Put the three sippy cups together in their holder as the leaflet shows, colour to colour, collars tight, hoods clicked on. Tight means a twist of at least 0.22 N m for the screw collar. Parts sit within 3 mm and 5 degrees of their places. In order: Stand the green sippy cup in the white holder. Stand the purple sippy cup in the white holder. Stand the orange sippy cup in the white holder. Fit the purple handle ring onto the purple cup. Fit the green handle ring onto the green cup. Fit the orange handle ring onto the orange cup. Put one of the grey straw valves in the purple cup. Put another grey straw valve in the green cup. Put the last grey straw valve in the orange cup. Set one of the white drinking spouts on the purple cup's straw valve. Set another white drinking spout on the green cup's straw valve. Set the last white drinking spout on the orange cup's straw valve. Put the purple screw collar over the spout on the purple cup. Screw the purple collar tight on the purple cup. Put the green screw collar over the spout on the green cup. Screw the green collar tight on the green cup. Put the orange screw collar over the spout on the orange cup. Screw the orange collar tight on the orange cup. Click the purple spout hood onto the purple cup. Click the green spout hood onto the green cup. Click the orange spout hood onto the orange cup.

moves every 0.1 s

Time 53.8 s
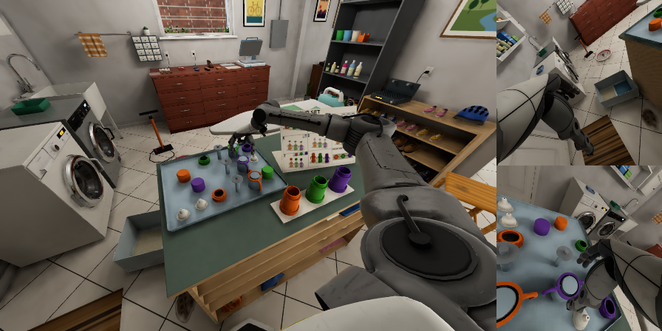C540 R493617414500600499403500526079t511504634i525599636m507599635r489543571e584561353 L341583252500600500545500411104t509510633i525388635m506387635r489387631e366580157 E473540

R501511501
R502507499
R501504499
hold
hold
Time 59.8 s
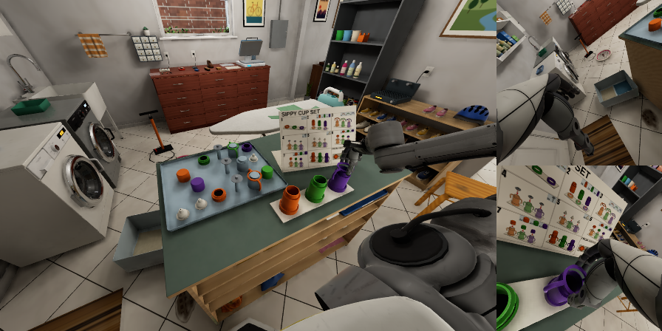C540 R602613383500600500528500596058t512512634i526586635m507586635r489547560e631514292 L341583253500600500545500411104t509510633i525388635m506387635r489387631e365580158 E473540

Rt500519498
Rt500519498
Rt500519498
R500500499t500519498m500491498
Rt500519498
R500499499t500519498
Rt500519498
Rt500519498
R500499499500500499500t500519498
R500500499500500497500t500519498
Rt499519498
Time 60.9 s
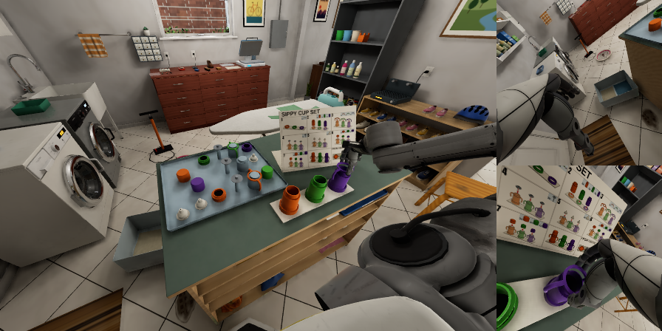C540 R602613383502600500528499596058t512512634i526586635m507586635r489547560e631514293 L341583253500600500545500411104t509510633i525388635m506387635r489387631e365580158 E473540

R500501498500499499500t499519498
R500502498t499519498
R501503499t499519498
R501504499t499519498
R500505499t499519498
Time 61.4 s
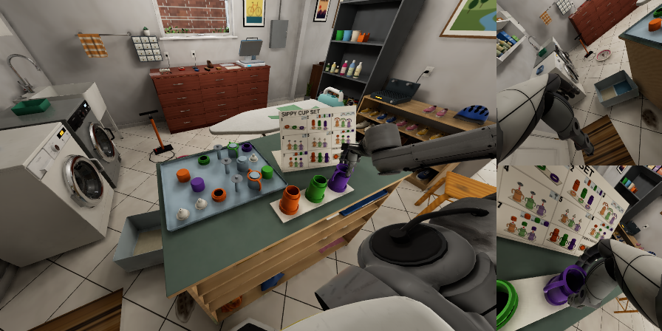C540 R602615382503600500527499596058t512512634i526586635m507586635r489547560e631515293 L341583253500600500545500411104t509510633i525388635m506387635r489387631e365580157 E473540

R500505499t499519498
R501505499t499519498
R501505499t499519498
R501505499t499519498
R500505499t499519498
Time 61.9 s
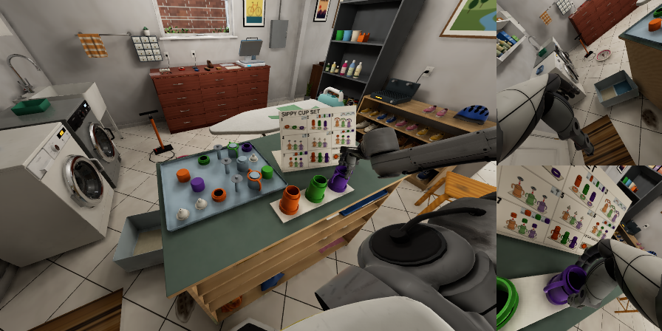C540 R602618382503600500527499596058t512511634i526586635m507586635r489547560e631516295 L341583253500600500545500411104t509510633i525388635m506387635r489387631e365580157 E473540

R500505499t499519498
R500505499t499519498
R500504499t499519498
Rt499519498
Rt499519498
Rt499519498
Rt499519498
Rt499510499i500496500m500496499
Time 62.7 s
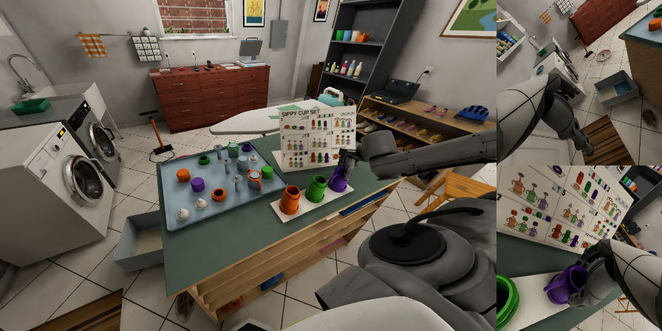C540 R602620382503600500527499596058t512511634i526586635m507586635r489547560e631517296 L341583253500600500545500411104t509510633i525388635m506387635r489387631e365580158 E473540

R501500499500499500500t500501500i500500501m500499500
Rt500499500i500501500m500501500
hold
R500499499t500499500i500501499m500501500
Ri500501500m500501500
Rt499496500i500505500m500505500
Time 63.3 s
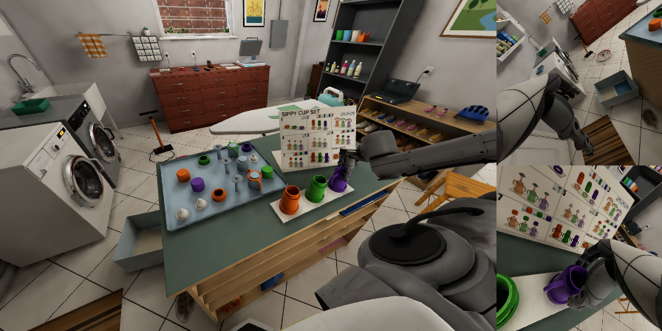C540 R602620382503600500526499597063t512509634i526588635m507588635r489547560e631517296 L341583253500600500545500411104t509510633i525388635m506387635r489387631e365580157 E473540

Rt499494500i500508500m500509500r500498505
Rt499495500r500497507
Rt500499500r500497507
R500495500t500500499i500502500m500502500r500499506
R498484500t500499500i500503500m500502500
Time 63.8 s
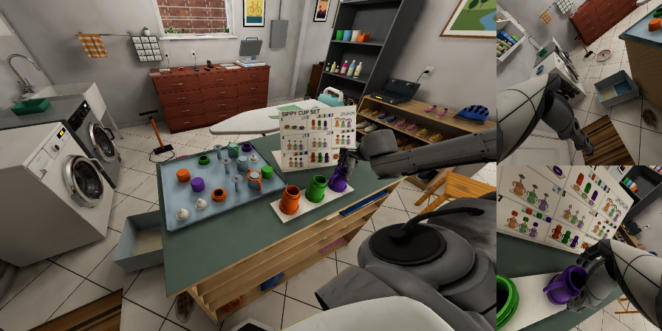C540 R602618382503600500526499597076t511505634i526597635m507597635r489543569e631517296 L341583253500600499545500411104t509510633i525388635m506387635r489387631e365580157 E473540

R490473502m500502500r500500503
R476465505500501500500
R462465509500503500500
R450474513500503500500
R442485515500503500500
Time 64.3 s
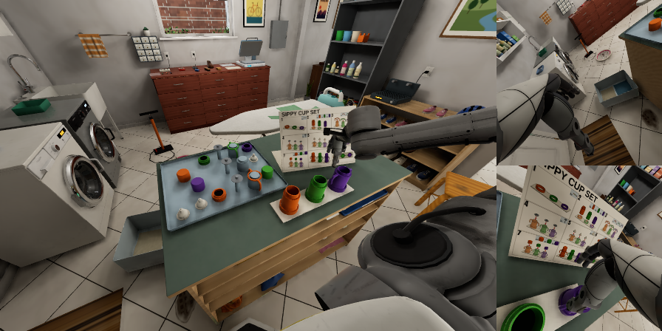C540 R583603388502600500530499595079t511503634i526599635m507599635r489543571e631518299 L341583253500600500545500411104t509510633i525388635m506387635r489387631e365580158 E473540

R439493516500503500500
R438498517500503500500
R438500517500503500500e475538556
R439501519500503500500
R440500522500504500500
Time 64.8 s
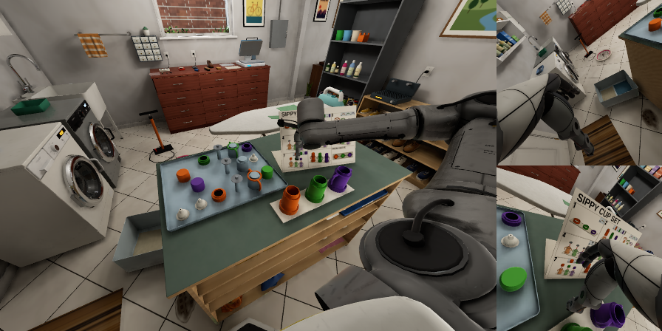C540 R550602398502600500536500593079t511503634i526599635m507599635r489543571e619537327 L341583253500600499545500411104t509510633i525388635m506387635r489387631e365580157 E473540

R441501524500504501500
R442501526501503501500
R444501529501503500500e446522540
R445501531501503500500e443516536
R447501534501503500500e440514531
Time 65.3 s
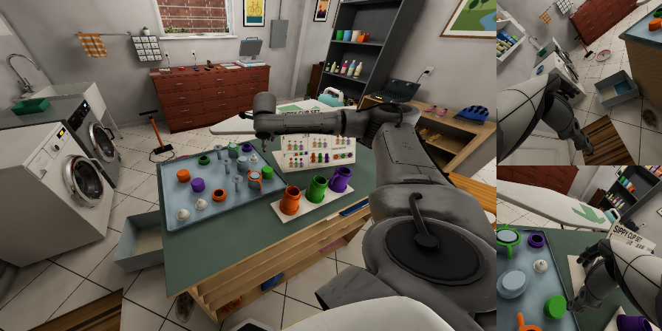C540 R518604413501600499542501591079t511503634i526599635m507599635r489543571e592551350 L341583252500600499545500411104t509510633i525388635m506387635r489387631e366581157 E473540

R449501536501503501500e439514525
R450501538502503501500e436512521
R451500540502504501500e434507515
R452503540502504501500e429507511
R453508540502503501500e425510505
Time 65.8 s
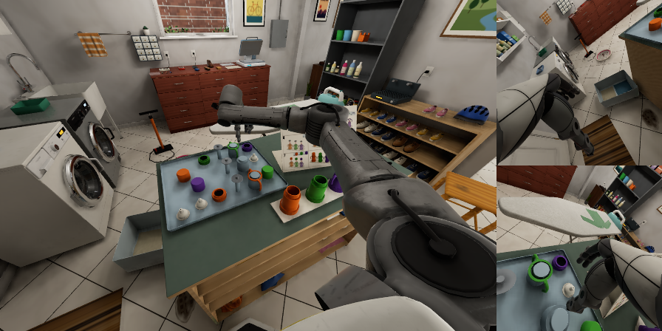C540 R491605434500600498548502588079t511503634i526599635m507599635r489543571e556555360 L341583252500600499545500411104t509510633i525388635m506387635r489387631e366580157 E473540

R459516536502503500500e425511498
R470528527503502500500e438516494
R482532518
R495526509
R502517503
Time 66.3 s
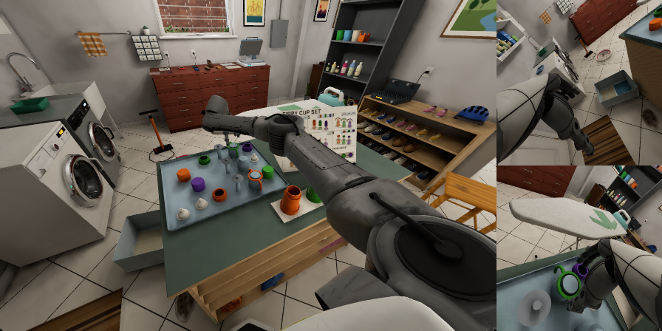C540 R478618445501600499550501586079t511503634i526599635m507599635r489543571e529562357 L342583252500600499545500411104t509510633i525388635m506387635r489387631e367580157 E473540

R504510501
R503505500
R502502499
R502500499
hold
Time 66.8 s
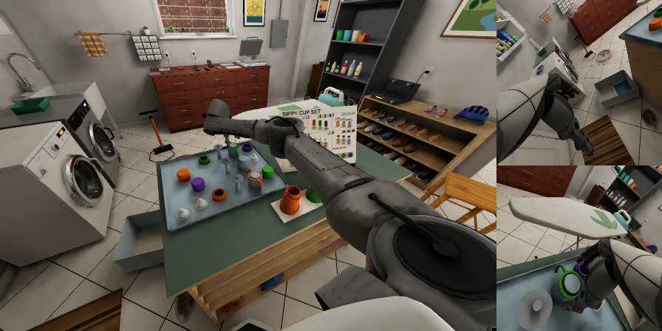C540 R479620445500600500550500586079t511503634i526599635m507599635r489543571e529564357 L341583252500600500545500411104t509510633i525388635m506387635r489387631e366580157 E473540

hold
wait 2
R502499499
R503499499
hold
hold
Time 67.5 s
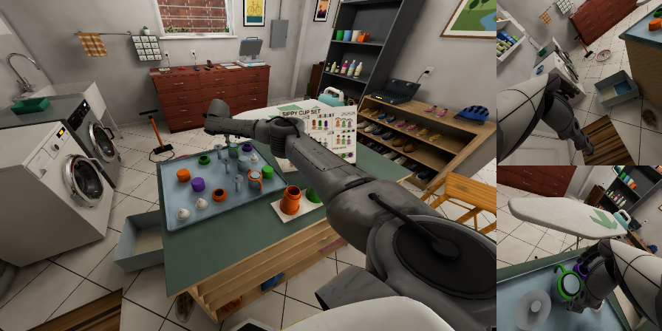C540 R479620445500600500550500587079t511503634i526599635m507599635r489543571e529564358 L341583252500600500545500411104t509510633i525388635m506387635r489387631e366580157 E473540

hold
R502507498500501500500t500502500i500496500m500497500
R503515497t500501500i500498500m500499500
R503517498t500507501i499495501m500496500r500500499
R503513499t500502500i500497500m500498500r500500501
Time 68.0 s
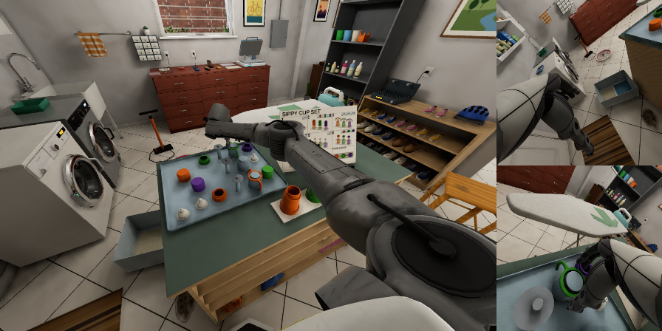C540 R479625445500600500551500586075t511505634i526596635m507597635r489543571e529567357 L341583252500600500545500411104t509510633i525388635m506387635r489387631e366580157 E473540

R502508499t501503500i500495500m500495500r500500501
Rt500501499i500496500m500495500r500500501
Rt500503500i500495500m500495500
R502499498t501504500i500495500m500495500
Rt501505500i500495500m500495500
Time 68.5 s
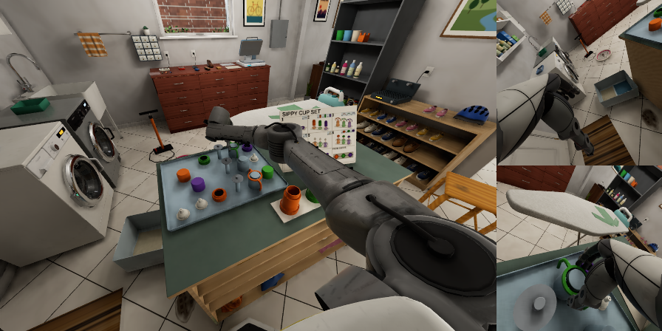C540 R479627445500600500551500586063t512510634i526589635m507590635r489543572e529568357 L341583252500600500545500411104t509510633i525388635m506387635r489387631e366580157 E473540

Ri500499500m500495500
Rt500501500m500499500
Rt500508500i500496500m500497499r500500498
Rt501515499i499493499m500494498r500500497
Rt501519498i499491499m500492498r500500497
R502497499t501518498r500500497
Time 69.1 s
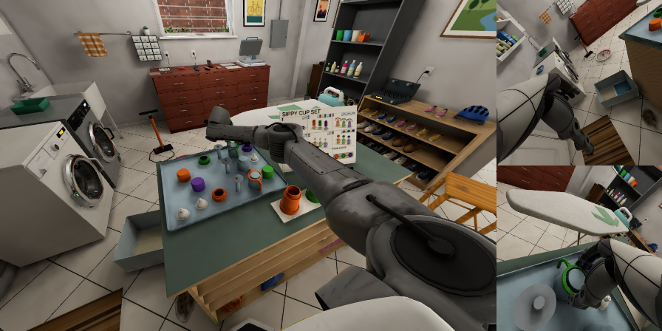C540 R480627445500600500551500586059t512512634i526587635m507587635r489543569e529568357 L341583252500600500545500411104t509510633i525388635m506387635r489387631e366580157 E473540

R502487499t501519498i499490499m500491499r500500497
R502473499t501518498r500500497
R504458496500499500500t501518498r500500497e508476505
R510450491499496500500t501518498r500501497e522472507
R524455481499489501500t501518498r500501497e552485507
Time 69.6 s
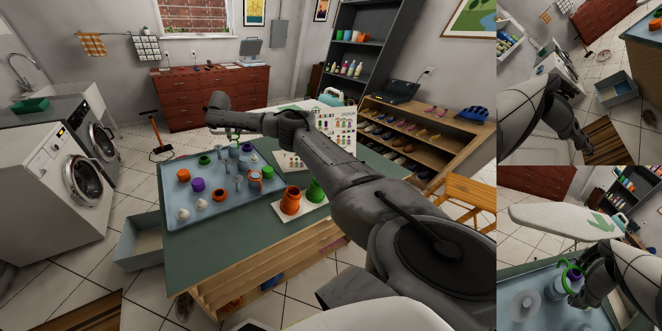C540 R482609442500600500547499588059t512512634i526587635m507587635r489544564e536559359 L342583252500600500545500411104t509510633i525388635m506387635r489387631e367580157 E473540

R538467470499483501500t501518498r500501497e575496503
R549479463499479500500t501518498r500501497e586494495
R552489459499476500500t501518498
R552494457498475500500t501518498r500501499
R551496457498475500500t501518498r500501499
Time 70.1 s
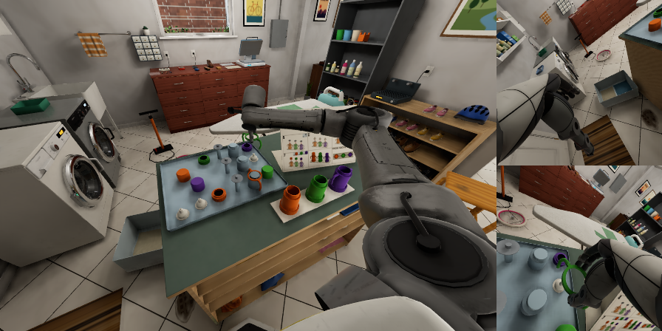C540 R507600422500600502507498600059t512512634i526587635m507587635r489546561e581555354 L341582252500600500545500411104t509510633i525388635m506387635r489387631e366580157 E473540

R552497456498476500500t501518498
R552497456498476500500t501518498e569474458
R552497457498475501500t501518498
R552497457498475501500t501518498
R552497456498475500500t501518498
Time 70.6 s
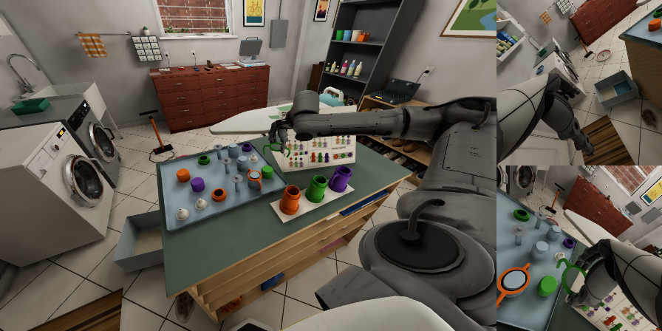C540 R534599399500600501462499593059t512512634i526587635m507587635r489546560e617541330 L341583252500600500545500411104t509510633i525388635m506387635r489387631e365580157 E473540

R552496456498475500500t501518498
R552496457498475501500t500518498
R551497457498476501500t500518498
R550501458498476500500t500518498
R549506460499477500500t500518498
